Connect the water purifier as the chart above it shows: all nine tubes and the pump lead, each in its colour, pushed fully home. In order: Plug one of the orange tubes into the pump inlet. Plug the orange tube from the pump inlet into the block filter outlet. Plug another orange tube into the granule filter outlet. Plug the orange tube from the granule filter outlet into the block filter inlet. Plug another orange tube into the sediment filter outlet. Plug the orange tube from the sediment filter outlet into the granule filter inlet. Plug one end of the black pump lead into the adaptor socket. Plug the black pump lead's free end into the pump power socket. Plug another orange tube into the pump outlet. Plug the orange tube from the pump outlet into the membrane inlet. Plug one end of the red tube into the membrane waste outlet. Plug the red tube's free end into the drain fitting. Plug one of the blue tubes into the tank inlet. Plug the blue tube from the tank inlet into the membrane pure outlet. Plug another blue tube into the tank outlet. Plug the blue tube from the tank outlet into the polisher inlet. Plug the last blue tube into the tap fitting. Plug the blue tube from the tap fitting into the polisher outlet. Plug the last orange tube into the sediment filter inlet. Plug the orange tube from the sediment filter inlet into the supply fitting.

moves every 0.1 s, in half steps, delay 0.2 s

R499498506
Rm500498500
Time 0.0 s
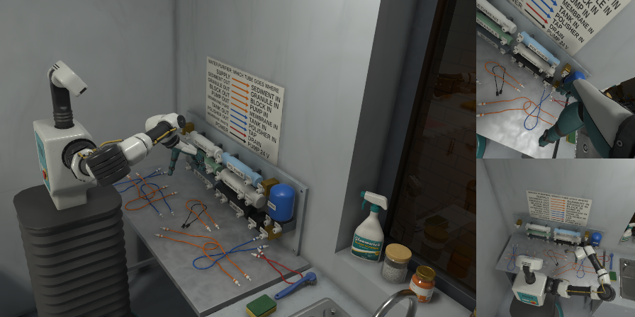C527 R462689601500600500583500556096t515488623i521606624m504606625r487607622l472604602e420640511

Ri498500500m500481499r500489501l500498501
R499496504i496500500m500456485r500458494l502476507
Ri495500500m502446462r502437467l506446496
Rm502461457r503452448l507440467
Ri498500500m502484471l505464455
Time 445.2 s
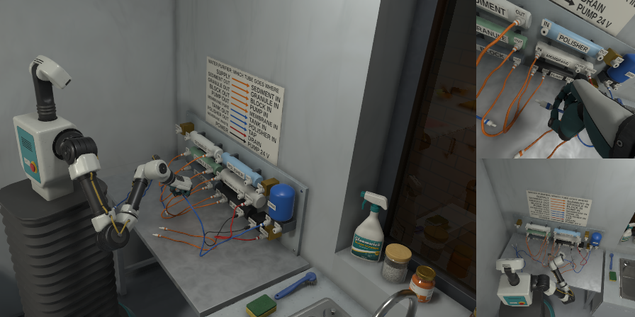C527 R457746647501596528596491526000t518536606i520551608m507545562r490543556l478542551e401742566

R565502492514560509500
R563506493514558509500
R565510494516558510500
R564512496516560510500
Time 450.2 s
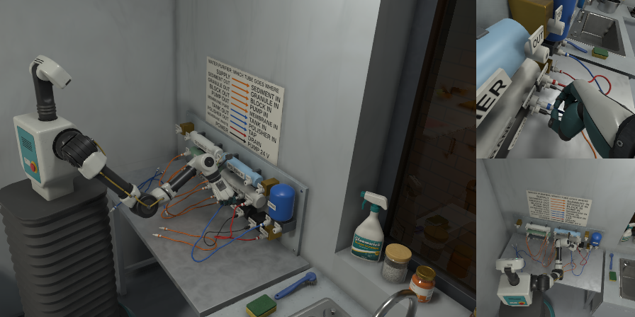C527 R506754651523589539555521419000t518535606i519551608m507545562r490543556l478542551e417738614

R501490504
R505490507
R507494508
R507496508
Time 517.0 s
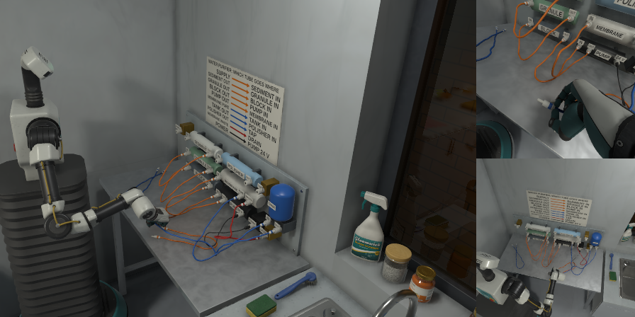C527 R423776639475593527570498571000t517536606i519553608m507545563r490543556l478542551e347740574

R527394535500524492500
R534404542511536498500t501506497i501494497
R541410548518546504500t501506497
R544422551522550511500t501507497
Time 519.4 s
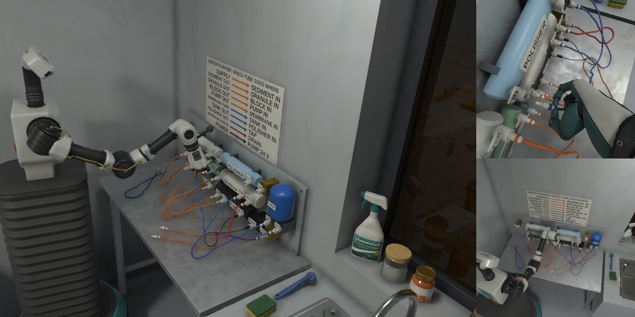C527 R472732689503574568545559433000t518537606i524553608m507545562r490543556l478542551e387715657

hold
hold
hold
hold
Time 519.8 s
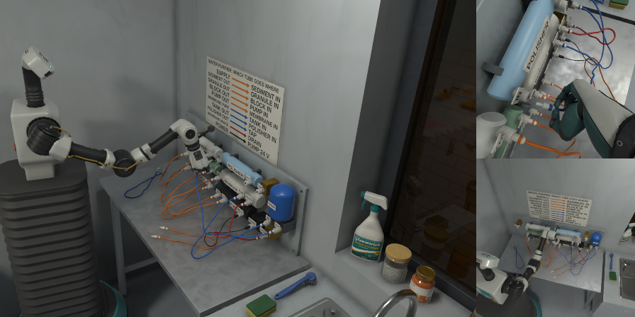C527 R473731690504574568546559433000t516536606i519553608m507545562r490543556l478542551e387715657

R496496501
hold
R496496501
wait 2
R505508503
R515518507
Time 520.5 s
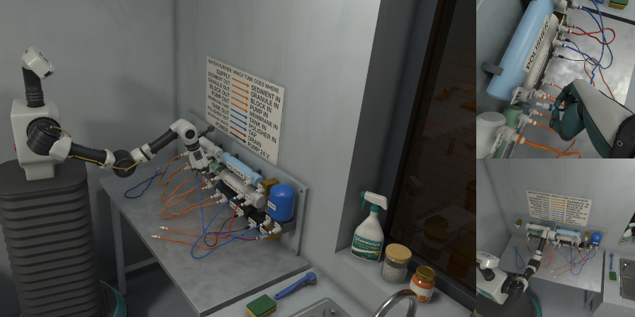C527 R473731690504574568546559433000t516536606i519553608m507545562r490543556l478542551e387715657

R518512510
R516496512t502507497
R512490511t502506498
R508492508
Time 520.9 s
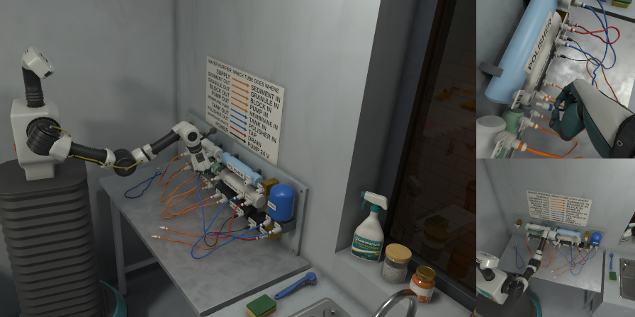C527 R476734691503574568546559434000t516536606i519553608m507545562r490543556l478542551e389712657

R505492507
R503494505
Rt502507497
R501494504i501494496
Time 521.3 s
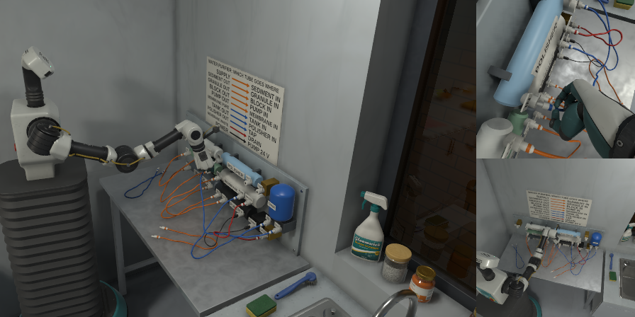C527 R478734693503574567546559433000t516536607i519554608m507545562r490543556l478542551e390709658

Ri502493495
Rt503509496i502491495
Rt503510495i502490494
Rt503511494i501489493
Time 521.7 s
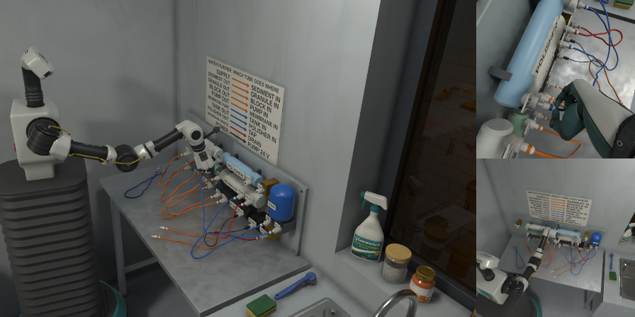C527 R479734693503574567546559433000t516537607i520554608m507545562r490543556l478542551e390709658

hold
R499490504i502488493
R499488504
R499482504
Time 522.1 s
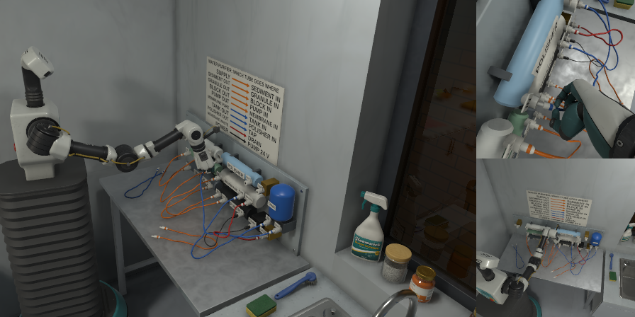C527 R479734693503574568546559433000t516537606i519554608m507545562r490543556l478542551e390709658

R501478504
R501476504t503512494
R503476505
R505480507
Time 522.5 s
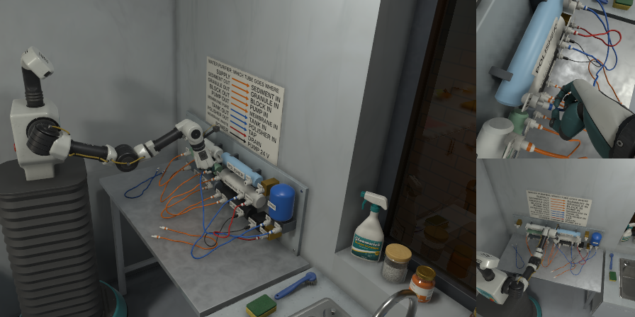C527 R478732693503574567545559433000t516537607i520554609m507545562r490543556l478542551e391708658

R505488507
R504490509
R506490511t503512493
R507488516500500498500
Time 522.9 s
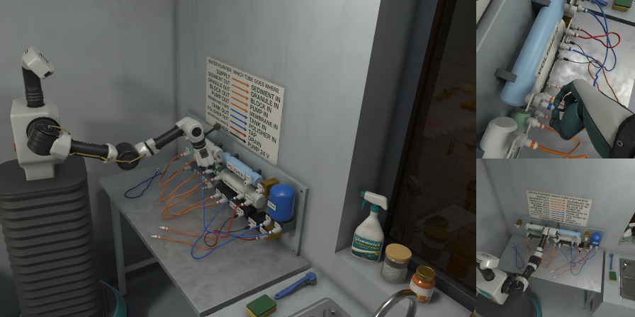C527 R479730693503574567545559433000t516538607i520554609m507545562r490543556l478542551e392706658

R510486519
R513484517
R515482516
R516484512
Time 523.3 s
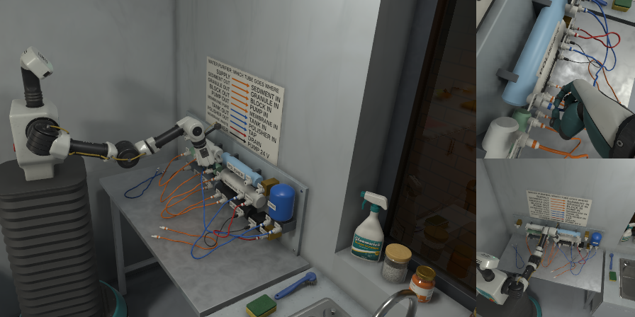C527 R480730694503574567545559433000t516538607i520554609m507545562r490543556l478542551e392703659

R516486510
R516490510
R514492509
R507492506
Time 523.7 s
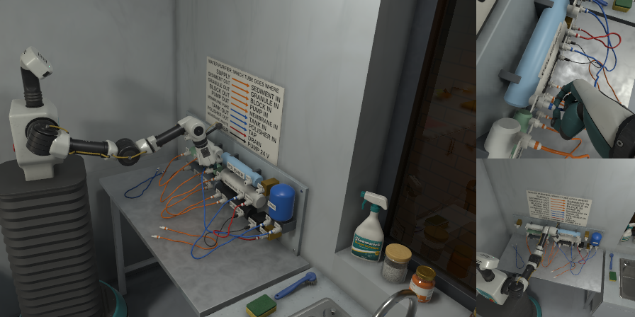C527 R481730694503574567545559433000t514539606i520555609m507545562r490543556l478542551e393702659

R499492504
R498492502
R496492501
R496492501
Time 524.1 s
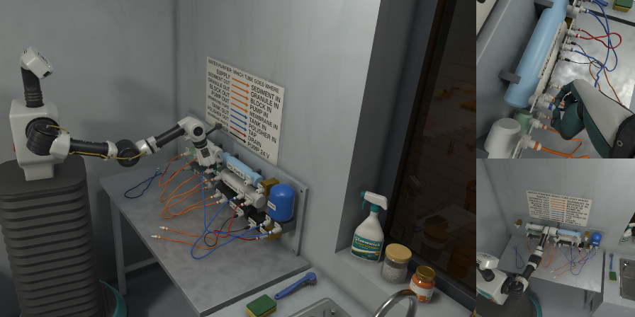C527 R481730694503574567545559433000t515538606i520554609m507545562r490543556l478542551e392704659

hold
R499492504
R503492507
R505492507
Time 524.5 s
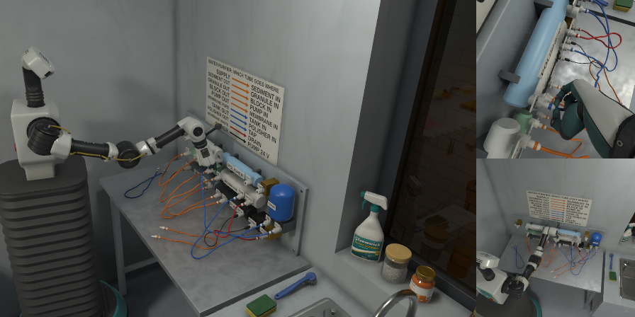C527 R480730694503574567545559433000t515538606i520554609m507545562r490543556l478542551e392705659

hold
hold
Rt504510494
Rt504507496i501491493m500500503r500499502l500499501
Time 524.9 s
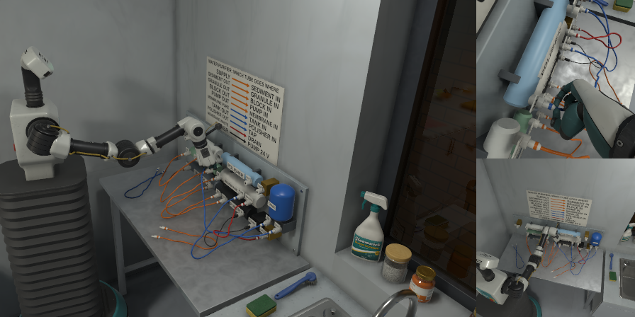C527 R480730694503574567545559433000t515539606i520554609m507545562r490543556l478542551e392703659

Rt503499499i499500497m500499506r500499504l501498505
R503490505t503494501i498506498m500499511r500497507l501497506
Rt502494502i497507499m500499508r500498508l501498506
Rt501495501i498505500m499500505r500499506
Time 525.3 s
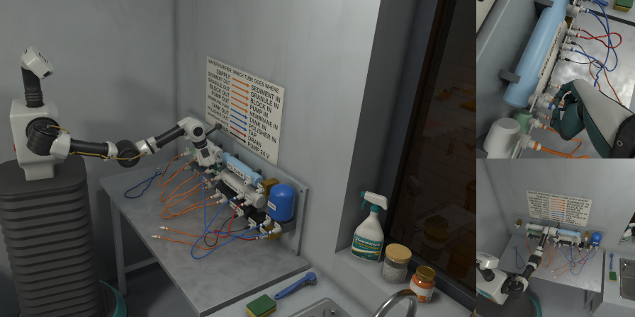C527 R481730695504574567545559433000t516536606i519558608m507543569r490541560l479540555e392703659

R495496497t500498500r500500503l500500503
R487490483497504495500t500500499
R479484467496508491500i500499500
R466484448497512487500
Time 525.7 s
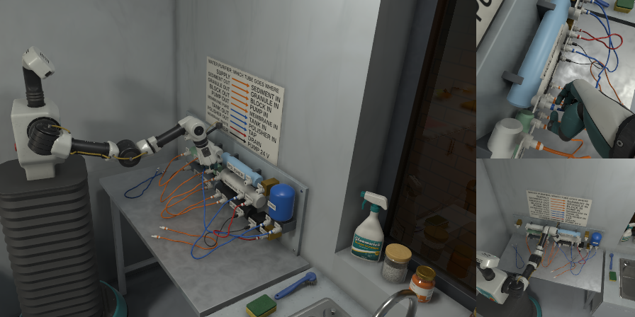C527 R480729693507574566546557432006t517532606i518563608m506543574r490540566l479539560e392705659

R456490431496516483500
R448498421494518480500
R443502414494520482500
R440506411491524484500
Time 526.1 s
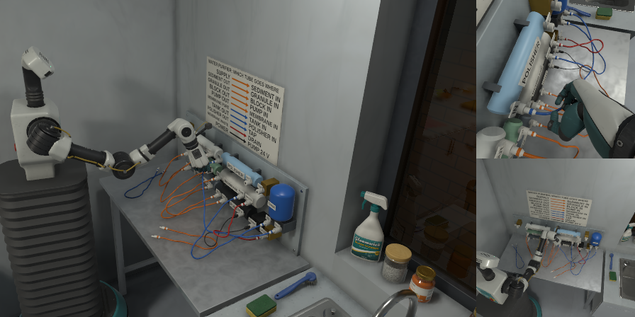C527 R472727677524575562544549425006t517532606i518562608m506543574r490540566l479539560e384721655

R440510411491524486500
R441512413490522488500
R440514411488524491500
R439516413485524493500
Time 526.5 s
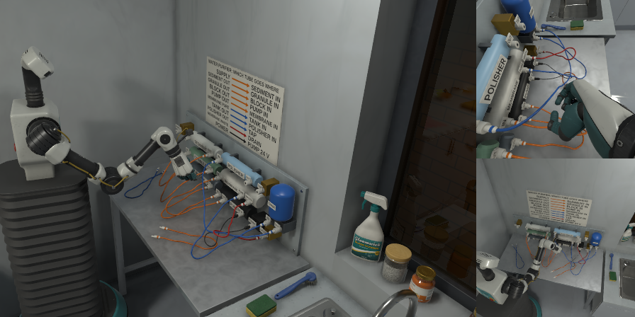C527 R460730657542575552534540415006t517532606i518562608m506543574r490540566l479539560e373736649

R441516415483524494500
R441516415482524496500
R441516415480522498500
R442518420479522502500
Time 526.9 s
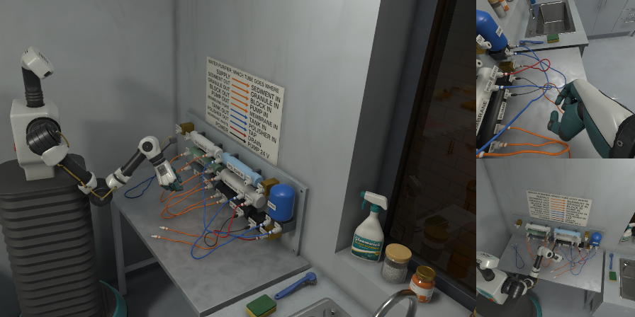C527 R450733640551577537522530407006t517532606i518562608m506543574r490540566l479539560e362745641

R446516427479522504500
R456514441479520504500
R467510456483516504500
R477506473487512503500
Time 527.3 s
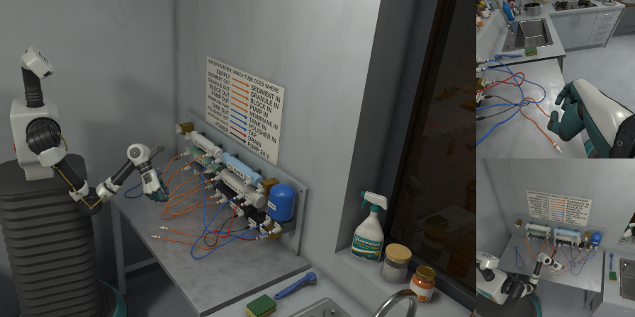C527 R439738624555582517507515401006t517532606i518562608m506543574r490540566l479539560e355751633

R487502485491508502500
hold
hold
R498498502500500502500
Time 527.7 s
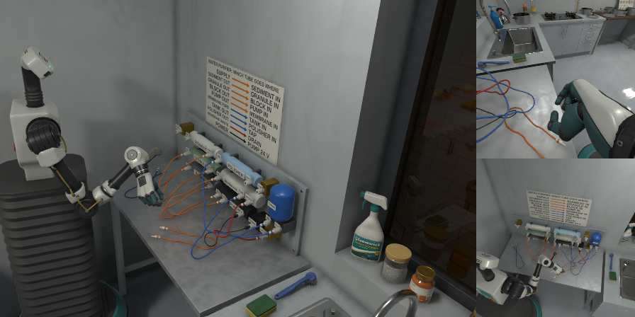C527 R436739619554584508501509400006t517532606i518562608m506543574r490540566l479539560e353752632

hold
B500500501
B500500506
B500501513
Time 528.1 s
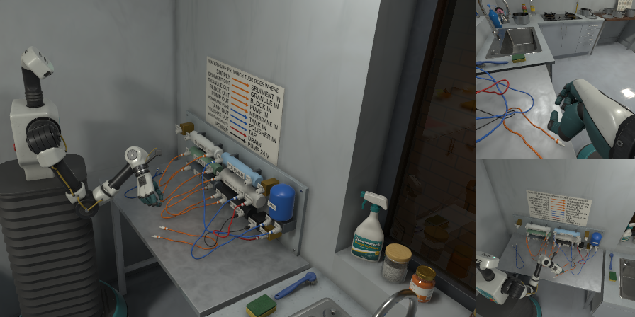C527 R436739619553584508501509400006t517532606i518562608m506543574r490540566l479539560e353752632

B501502522
B501502531
B501502538
B501503546
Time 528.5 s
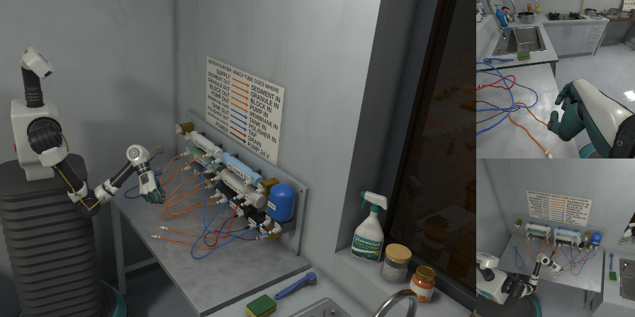C527 R438739628553584511507509401006t517532606i518562608m506543574r490540566l479539560e355752635

B502504553
B502504558
B502504565
B502504570
